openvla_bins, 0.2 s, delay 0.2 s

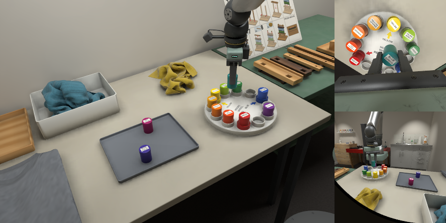R 224 -116 910, 8 80 60, 20 -60 77, 33. Base. Camera 1361, -9 -80 -60

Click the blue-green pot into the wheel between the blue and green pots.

151 123 140 128 128 128 0 128 128 128
